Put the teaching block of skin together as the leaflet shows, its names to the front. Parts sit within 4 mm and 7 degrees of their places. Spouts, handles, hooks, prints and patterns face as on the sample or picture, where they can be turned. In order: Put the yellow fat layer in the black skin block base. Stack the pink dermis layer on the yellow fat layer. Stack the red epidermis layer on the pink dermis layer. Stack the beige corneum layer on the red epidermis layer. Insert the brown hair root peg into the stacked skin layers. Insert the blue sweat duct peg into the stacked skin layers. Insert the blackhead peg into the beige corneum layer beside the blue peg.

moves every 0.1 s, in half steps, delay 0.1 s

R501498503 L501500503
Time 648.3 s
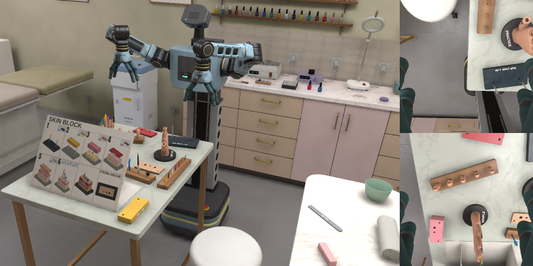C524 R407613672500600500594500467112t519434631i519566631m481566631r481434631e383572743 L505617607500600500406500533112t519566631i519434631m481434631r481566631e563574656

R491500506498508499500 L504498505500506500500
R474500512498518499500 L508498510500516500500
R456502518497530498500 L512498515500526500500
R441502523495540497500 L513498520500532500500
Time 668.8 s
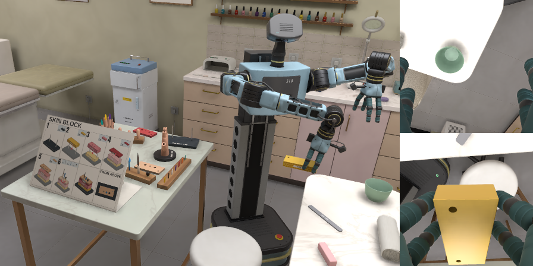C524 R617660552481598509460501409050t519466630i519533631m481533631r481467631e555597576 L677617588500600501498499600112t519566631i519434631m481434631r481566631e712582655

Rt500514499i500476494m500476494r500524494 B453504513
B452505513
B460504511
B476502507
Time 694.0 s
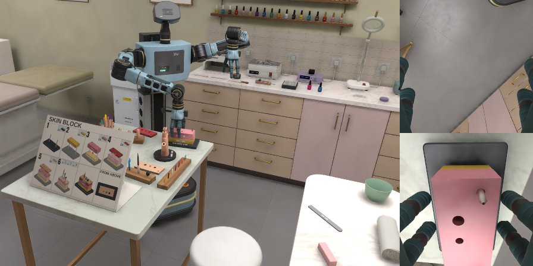C524 R477682664501600500519499598070t519457631i519543631m481543631r481457631e403605676 L546616730500600500473500596112t519566631i519434631m481434631r481566631e565582801

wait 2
R499480502
R496460502
R482446510500504500500
R459446521500510500500
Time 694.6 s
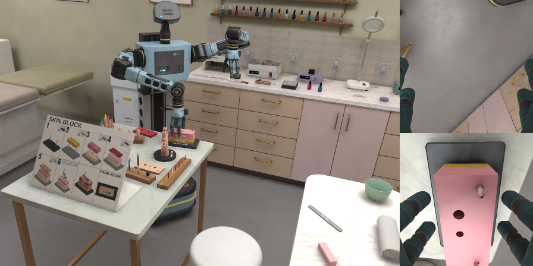C524 R477678664502600500519500598070t519457631i519543631m481543631r481457631e403604676 L546616730500600500473500596112t519566631i519434631m481434631r481566631e565582801

R426458539500516500500
R399474553499520502500e403480508
R381496563501524503500e392490515
R374518568501528503500e389502523
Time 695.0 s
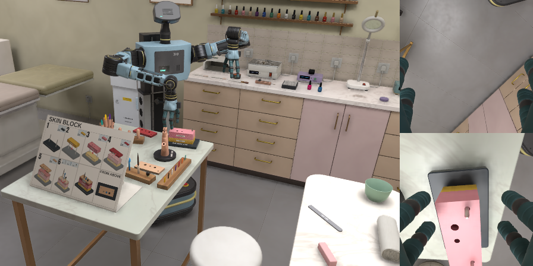C524 R465672670502600499527501596070t519457631i519543631m481543631r481457631e392600677 L546616730500600500473500596112t519566631i519434631m481434631r481566631e565582801

R374538570503530502500e389516530
R377552570503530502500e392526537
R381556567503526502500e395528543
R388556563501520503500
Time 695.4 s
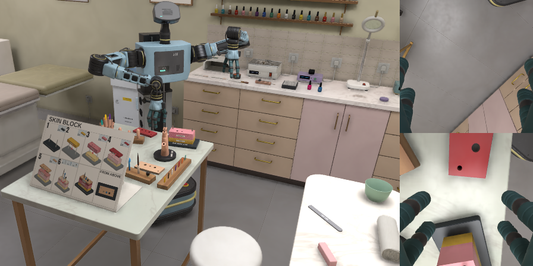C524 R445678681501600499543500590070t519457631i519543631m481543631r481457631e373601682 L546616730500600500473500596112t519566631i519434631m481434631r481566631e565582801

R409546552501514503500
R433536541
R462520523502504501500
R481510512
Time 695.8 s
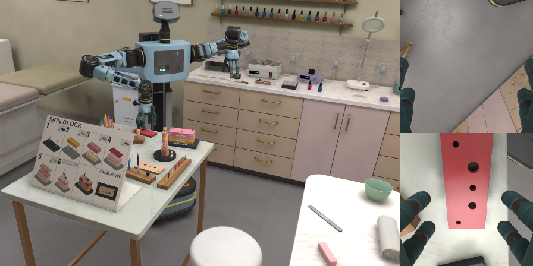C524 R431685689500600499549500587070t519457631i519543631m481543631r481457631e359605689 L546616730500600500473500596112t519566631i519434631m481434631r481566631e565582801

hold
hold
hold
R499510502
R499522502
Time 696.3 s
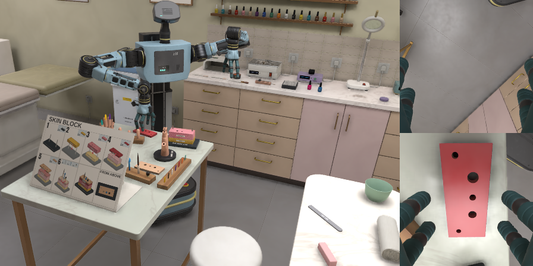C524 R429686690500600500550500587070t519457631i519543631m481543631r481457631e357606691 L546616730500600500473500596112t519566631i519434631m481434631r481566631e565582801

R499536502500502500500
R499540502
R499536502
R499528502
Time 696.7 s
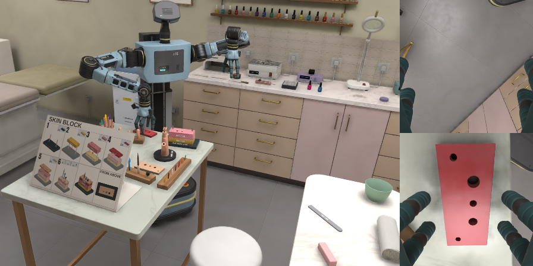C524 R429691690500600500550500586070t519457631i519543631m481543631r481457631e358607690 L546616730500600500473500596112t519566631i519434631m481434631r481566631e565582801

hold
hold
hold
R499500502
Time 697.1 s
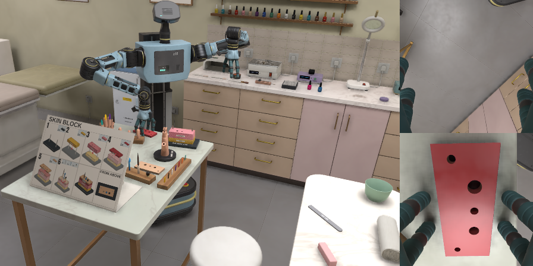C524 R429694690500600500551500586070t519457631i519543631m481543631r481457631e359608689 L546616730500600500473500596112t519566631i519434631m481434631r481566631e565582801

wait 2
Rt500512500i500488500m500488500r500512500
Rt500508500i500489500m500489500r500511500
Rt500504500i500496500m500496500r500504500
Rt500505500i500495500m500495500r500505500
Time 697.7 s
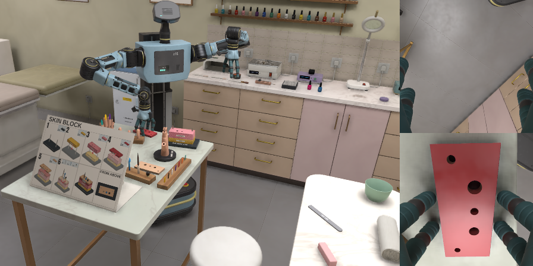C524 R429695690500600500551500586055t519464631i519536631m481536631r481464631e359608689 L546616730500600500473500596112t519566631i519434631m481434631r481566631e565582801

Rt500509499i500487498m500487498r500513498
Rt500520496i500471492m500471492r500529492
Rt500527492i500459485m500459485r500540485
Rt500524493i500464487m500464487r500536487
Rt500520495i500468490m500468490r500531490
Rt500518496i500472492m500472492r500528492
Rt500516497i500474493m500474493r500525493
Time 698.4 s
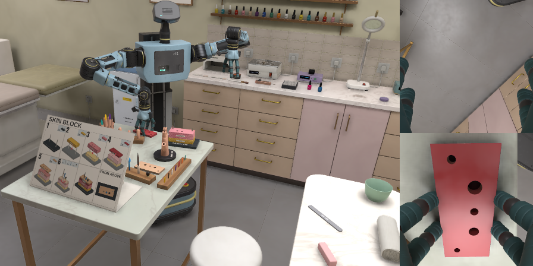C524 R429695690500600500551500586050t519467630i519533631m481533631r481467631e359608689 L546616730500600500473500596112t519566631i519434631m481434631r481566631e565582801

Rt500515497i500476494m500476494r500524494
Rt500514497i500477494m500477494r500523494
Rr500522495
R499492502499504502500i500478495m500478495
R500480500499510502500
R503470499500522500500
R509464496500534500500
R518462494500544500500
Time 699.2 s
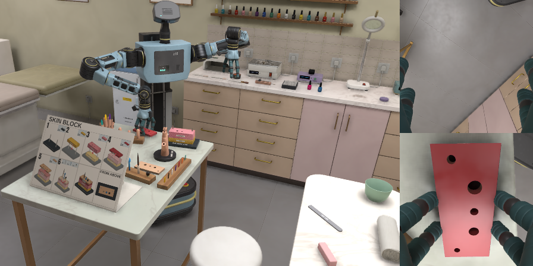C524 R430692689500600500557500582050t519467630i519533631m481533631r481467631e359608689 L546616729500600500473500596112t519566631i519434631m481434631r481566631e565582801

R525462490500548500500
R530462486500550500500e523486481
R534464483500550500500e528484482
R537464483500552500500e536484480
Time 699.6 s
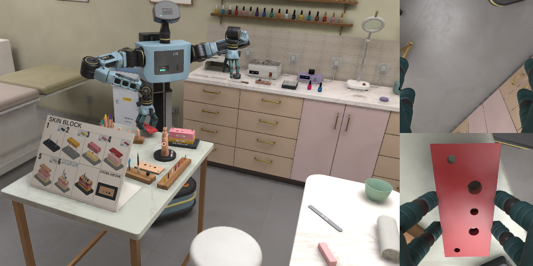C524 R433686688499600500574500567050t519467630i519533631m481533631r481467631e361606688 L546616730500600500473500596112t519566631i519434631m481434631r481566631e565582801

R539464482500552500500
R539464482498550499500
R540464480498550499500
R539466482498550499500
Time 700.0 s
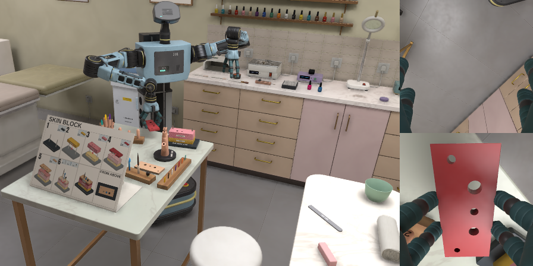C524 R439681685499600500591501542050t519467630i519533631m481533631r481467631e366604685 L546616729500600500473500596112t519566631i519434631m481434631r481566631e565582801

R538468481500550500500
R537468483500550500500
R534470483500550500500
R530470486500550500500
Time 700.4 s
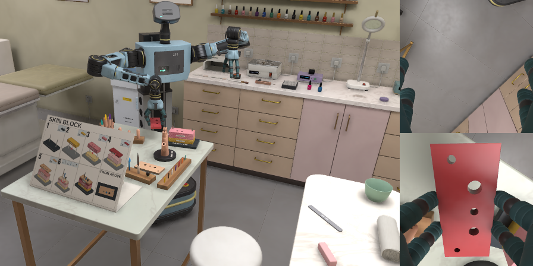C524 R446676681499600500599501515050t519467630i519533631m481533631r481467631e372602682 L546616730500600500473500596112t519566631i519434631m481434631r481566631e565582801

R527472486498550499500e524486491
R526474488498550499500e521484492
R525476487498552499500
R525478487501550498500
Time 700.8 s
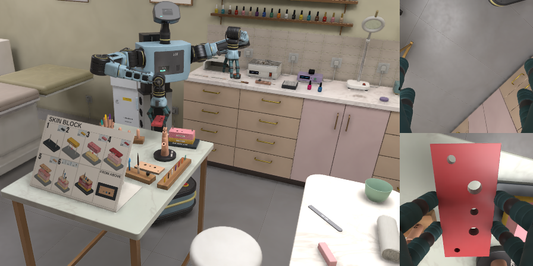C524 R451671679499600500599501486050t519467630i519533631m481533631r481467631e376600680 L546616730500600500473500596112t519566631i519434631m481434631r481566631e565582801

R525478487501550498500
R523480489500550500500
R523482489498550499500
R526484488498550499500
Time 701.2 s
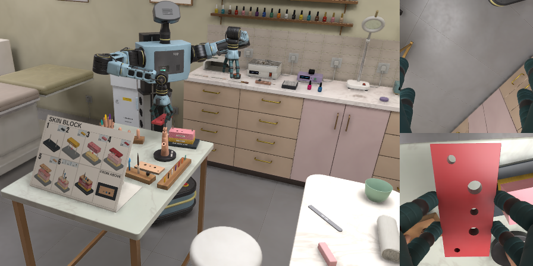C524 R455668676500600501591501458050t519467630i519533631m481533631r481467631e380599679 L546616730500600500473500596112t519566631i519434631m481434631r481566631e565582801

R526486488498550499500
R527488486500552500500e532490494
R530490486500552500500
R533492485500550500500
